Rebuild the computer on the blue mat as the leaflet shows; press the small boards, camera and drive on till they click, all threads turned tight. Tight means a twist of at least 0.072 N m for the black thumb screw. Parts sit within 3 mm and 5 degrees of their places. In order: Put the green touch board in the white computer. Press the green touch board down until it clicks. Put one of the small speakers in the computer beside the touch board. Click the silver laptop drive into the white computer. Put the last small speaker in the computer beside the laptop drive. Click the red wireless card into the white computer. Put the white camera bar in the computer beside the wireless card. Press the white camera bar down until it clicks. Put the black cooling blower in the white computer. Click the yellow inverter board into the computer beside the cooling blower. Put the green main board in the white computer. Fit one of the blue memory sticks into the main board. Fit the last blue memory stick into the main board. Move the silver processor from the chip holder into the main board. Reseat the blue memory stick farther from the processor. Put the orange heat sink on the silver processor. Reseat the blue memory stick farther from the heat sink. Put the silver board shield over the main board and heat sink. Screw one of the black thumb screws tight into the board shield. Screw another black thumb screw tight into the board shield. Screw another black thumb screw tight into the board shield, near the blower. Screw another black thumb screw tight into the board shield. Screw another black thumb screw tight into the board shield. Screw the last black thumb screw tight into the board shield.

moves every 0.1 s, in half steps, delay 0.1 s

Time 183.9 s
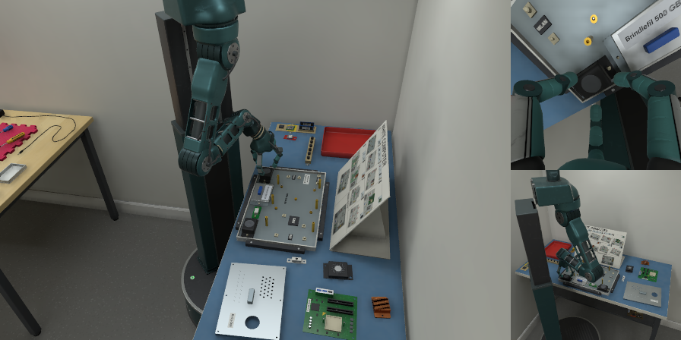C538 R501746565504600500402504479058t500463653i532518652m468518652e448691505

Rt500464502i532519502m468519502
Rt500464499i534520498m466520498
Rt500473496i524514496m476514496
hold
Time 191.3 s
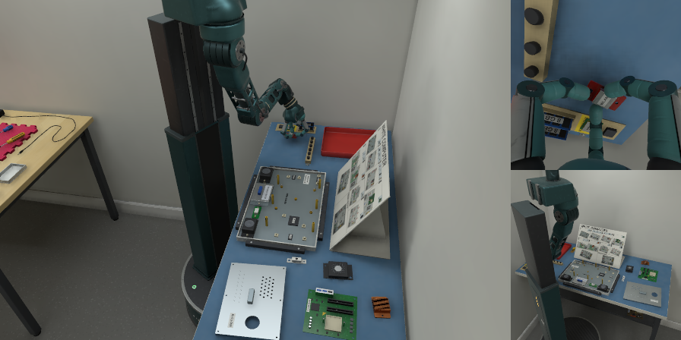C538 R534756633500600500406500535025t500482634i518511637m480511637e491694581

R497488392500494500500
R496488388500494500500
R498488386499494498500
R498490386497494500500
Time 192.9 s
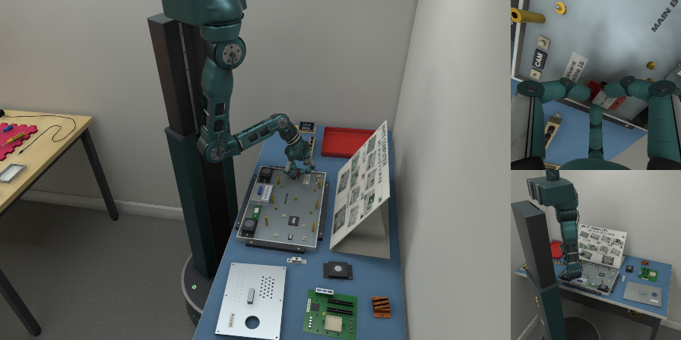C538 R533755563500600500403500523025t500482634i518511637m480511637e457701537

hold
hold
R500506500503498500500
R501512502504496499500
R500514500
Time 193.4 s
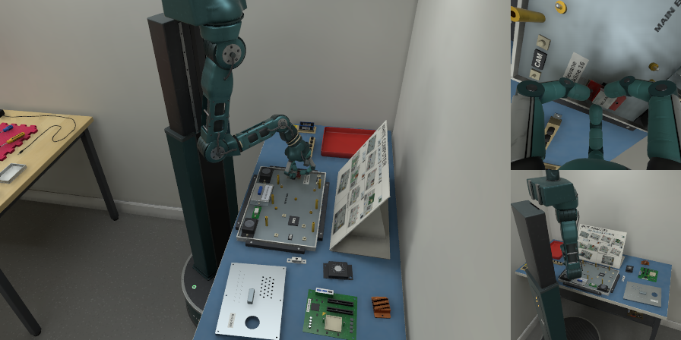C538 R533756563500600501403500522025t500482634i518511637m480511637e457701537

R500512500
R500512500
R500514500
R502512499
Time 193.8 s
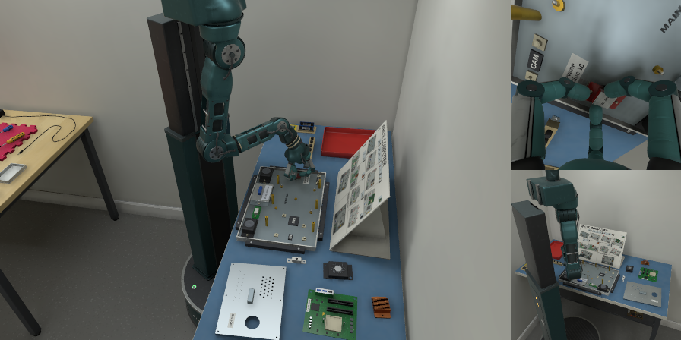C538 R533758563501600501402500522025t500482634i518511636m480511636e456700537

hold
hold
hold
R500500500
R500492500
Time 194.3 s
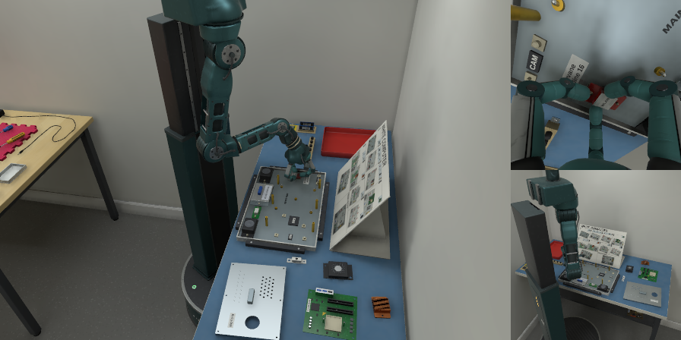C538 R533759563501600502402500522025t500482633i518511635m480511636e456700537

R500488500
R500486500
R500488500
hold
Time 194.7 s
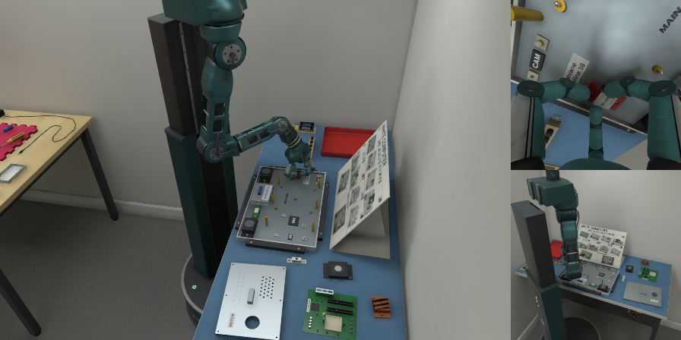C538 R533757563500600501402500522025t500482633i518511636m480511637e456700537

hold
R500486500
R500472500
R500466500501500504500
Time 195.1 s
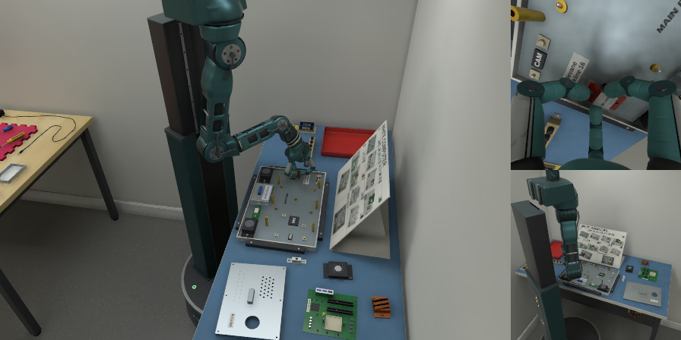C538 R533755563500600501402500522025t500482633i518511636m480511637e456700537

R502472499502500509500
R503490497503502513500
R503508497503502513500
R502524499503502510500
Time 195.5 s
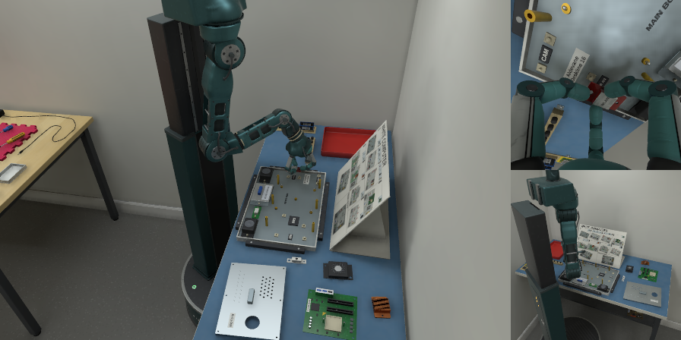C538 R533750563496600503403495522025t500482633i518511636m480511637e459701539

R502530499502500506500
R499526498501500504500
R500516500
R500508500
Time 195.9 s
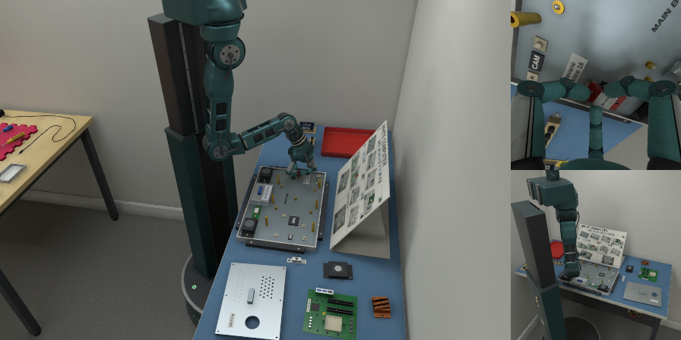C538 R533755562490599505403489523025t500482633i518511636m480511637e460702540

R500504500
hold
hold
R498504501499502496500
R498508501496502493500
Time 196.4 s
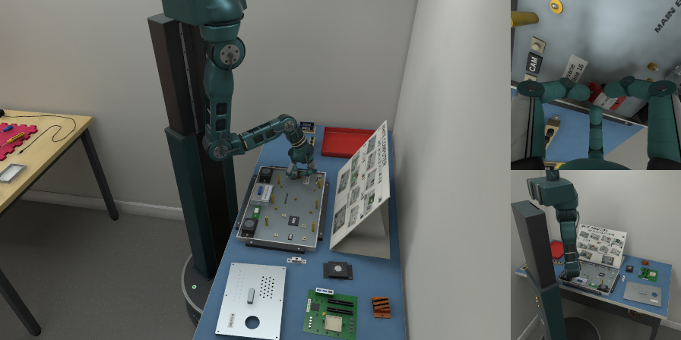C538 R533756562490599505403489523025t500482633i518511636m480511637e461702540

R498510501496500493500
R498510501
R500512500
R500514500
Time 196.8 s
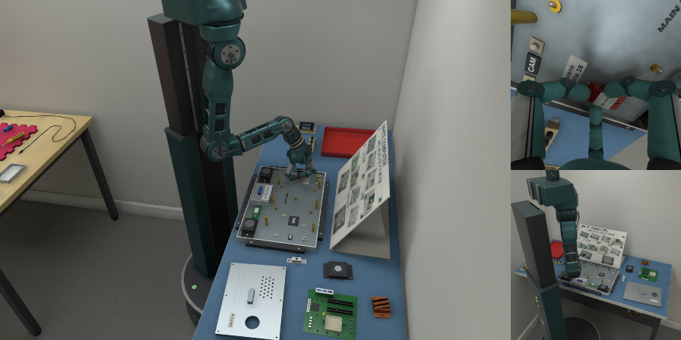C538 R533758563494600503403493523025t500482633i518511636m480511637e459701539

hold
R500508500
hold
hold
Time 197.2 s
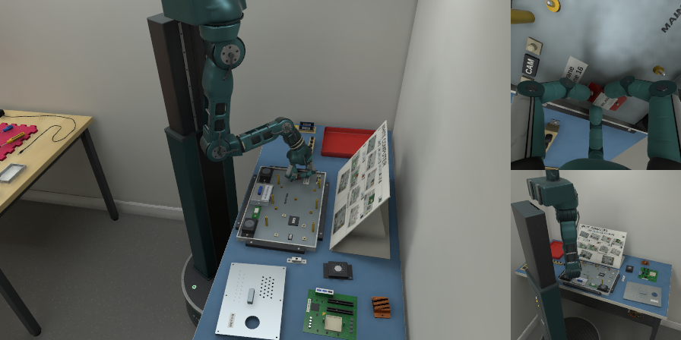C538 R533759563494600503403493523025t500482633i518511636m480511636e459701539

hold
R500502500m508496495
Rt500497501i496498497m504497497
R500500500t500492502i502501499m499501499
Rt500490502i506503500m496503500
Rt500492502i507504501m495503501
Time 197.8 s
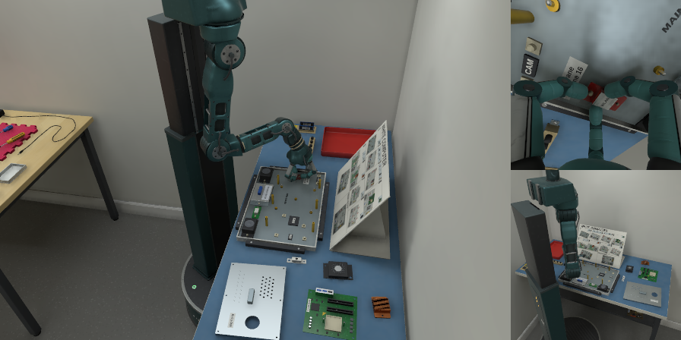C538 R533759563494600503403493523029t500478635i519511635m480512636e459701539

Ri505503501
R500490500
R500482500
R500484500
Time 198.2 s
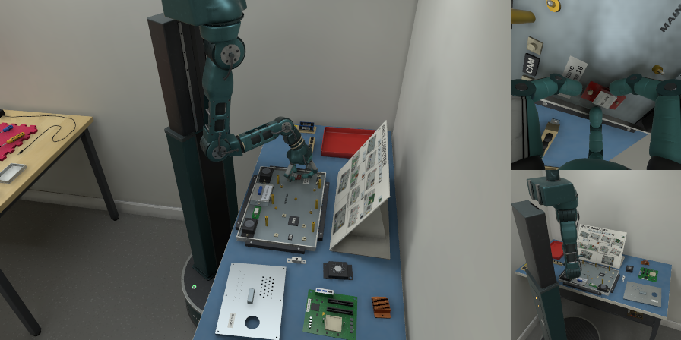C538 R533758563494600503403493523040t500471636i525514636m475514637e459701539

hold
hold
hold
R501488483499508498500t500502500i499499500m501499500
R501476465497516497500t500504499i497498499m503498498
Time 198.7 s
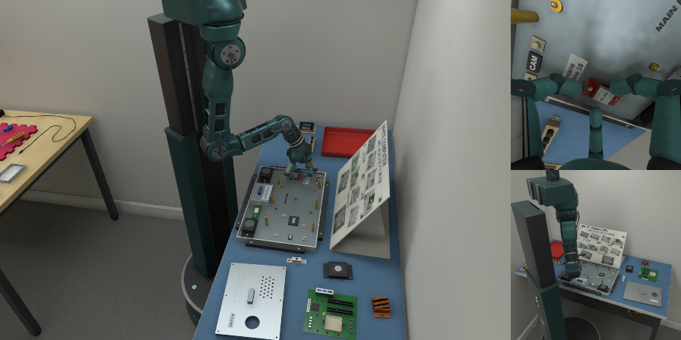C538 R533757563494600503403493523041t500471636i525514636m475514637e459701539

R504476439497528497500t500503500i498499500m502499500
R505482417496536498500t500501500m502499499
R506484395494546500500t500502499i497498498m504498498
R505484383494552500500t500499500i499500500m501500500
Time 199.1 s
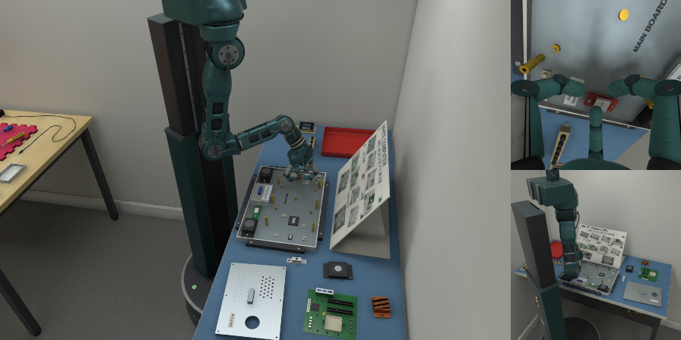C538 R534753551496600502408495540035t500475636i523513636m477513636e456701541

R503486374494556500500t500501499i497498499m503498499
R498490371494558500500t500500501i500500502m500500502
R491494372493556498500t500501500i499499500m501499500
R486498370495554497500t500500501i501500501m499501501
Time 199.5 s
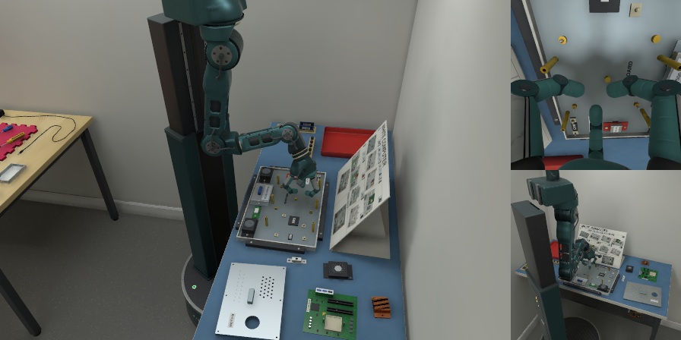C538 R534750527497600501430497572031t500475636i521512635m480512635e459701548

R481500369497552497500
R479500371499550498500
R479502371499552498500
R479504371500552500500
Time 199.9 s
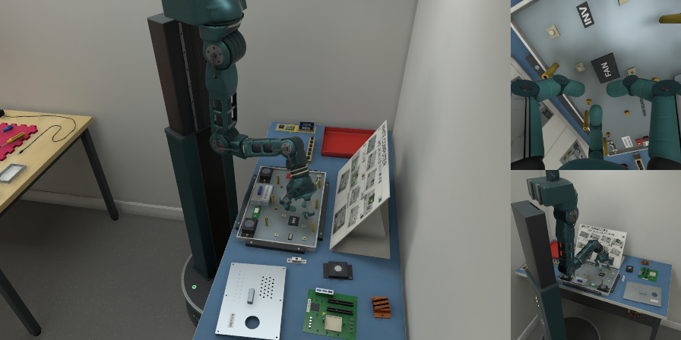C538 R531750500500600502461498592032t500475636i521512636m479512636e468703549

R480506375501550502500
R483508381501548502500
R486512397501542502500
R488518418504534502500
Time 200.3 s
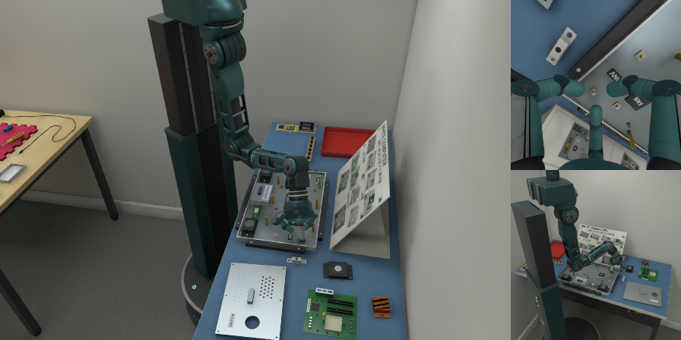C538 R527751475501600504496496600032t500475636i521512636m479512636e481702539

R493524446504522502500
R497530471501512502500
R499520490
R500508497
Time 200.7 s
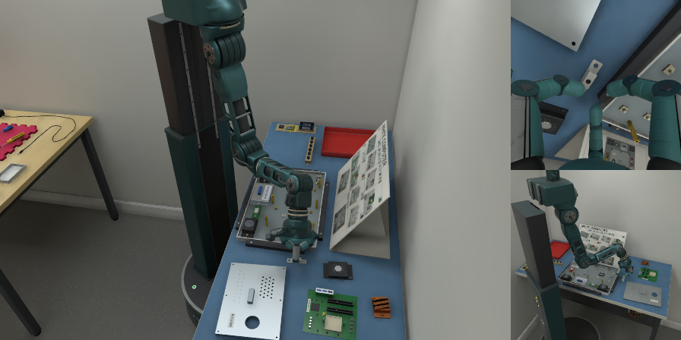C538 R525756463501600507514493599032t500475636i521512636m479512636e487700529

hold
hold
R500512497
R500524494
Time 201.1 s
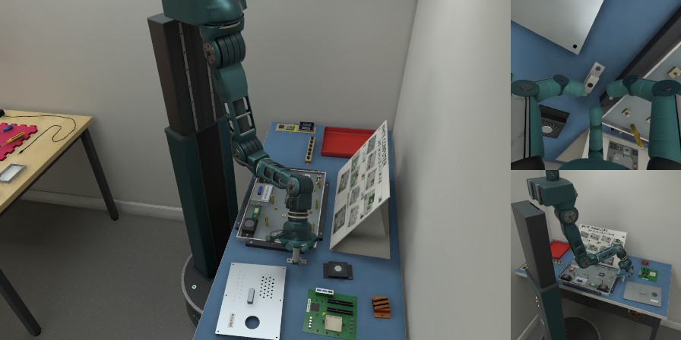C538 R525757462500600506514494599032t500475636i521512636m479512636e487700529

R499528496
R499524498t500503500i498499500m502499500
R500518500t500509500i493496500m507496500
R501512502t500507500i494497500m506497500
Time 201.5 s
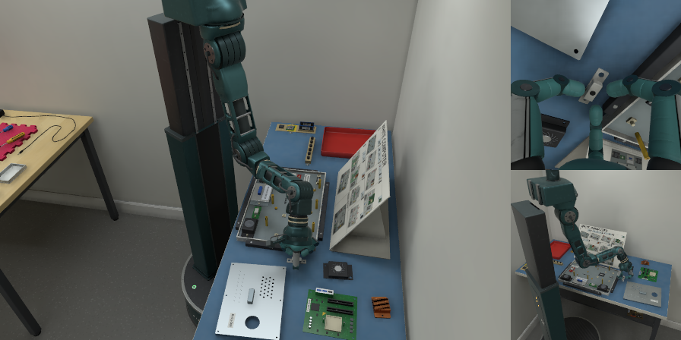C538 R525762462500600506514494599032t500476636i521512636m479512636e487700528

Rt500502498i497498498m503498498
Rt500502497i495497496m505497496
Rt500505496i493496494m507496494
Ri494496496m506496496
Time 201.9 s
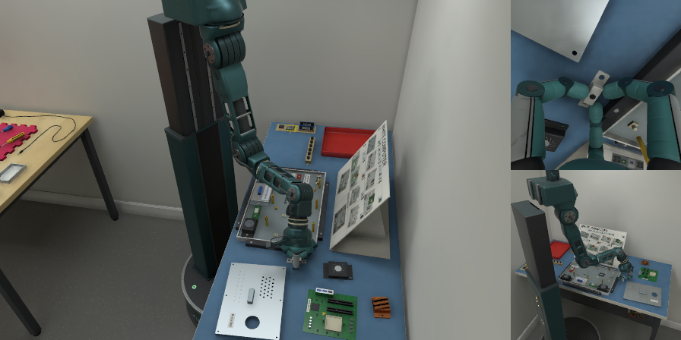C538 R525763462500600506514494599021t500481635i516509635m484509635e487700528

Rt500506498i495497498
Rm504497498
Rm504497498
Ri495497496m505497497
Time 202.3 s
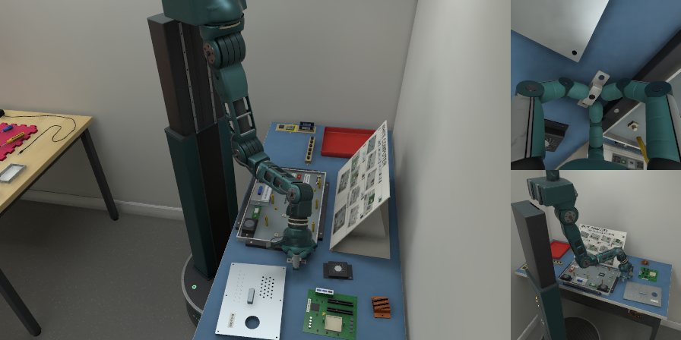C538 R525763462500600506514494599017t500481636i514508635m486508634e487700528

R500498500
R500484500
R502468506499496498500
R512456524496488498500
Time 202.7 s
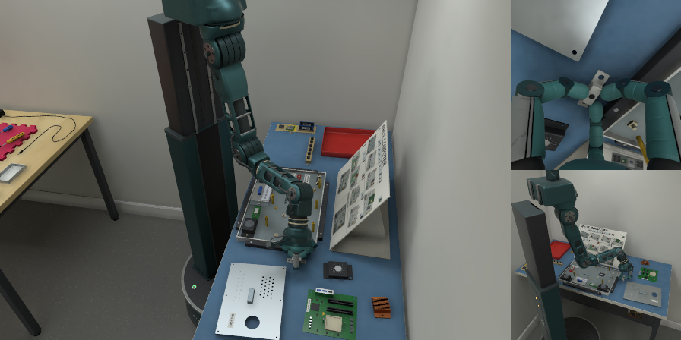C538 R525762462500600506514494599017t500481636i513508634m486508634e487700529

R522456544496480498500
R532456565494472500500
R538458578494466500500
R541462588497462500500
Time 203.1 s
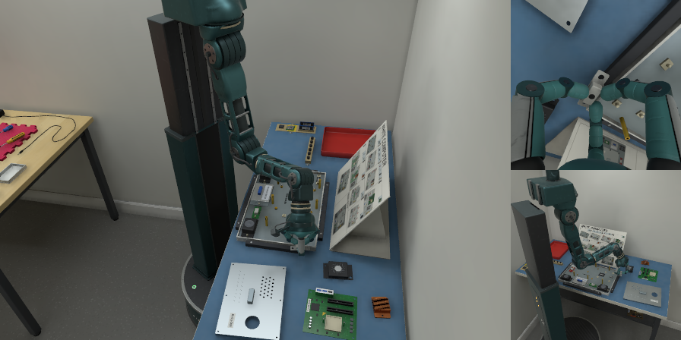C538 R529753470501600503501497600017t500481636i513508634m486508634e485702535

R538468591500460500500
R535476594500460500500
R532482596500460500500
R530488600500460500500
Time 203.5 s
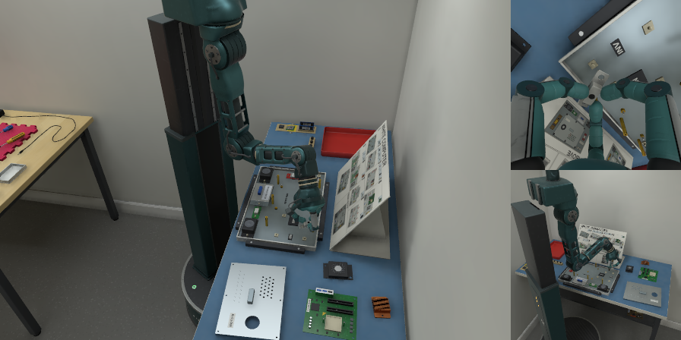C538 R537746488500600500474500596017t500481636i513508634m486508634e479703542

R527492600500460500500
R526496601500460500500
R524496603502460499500
R524498603503460500500
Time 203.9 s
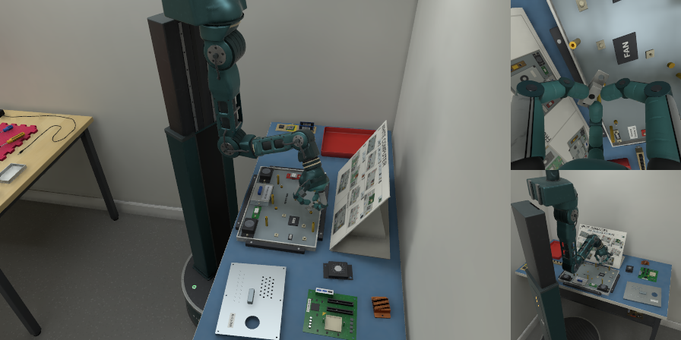C538 R542744509500600499448501585017t500481636i513508634m486508634e473703546

R523500601503460500500
R523500601501460502500
R523502604501460502500
R521504608501460502500
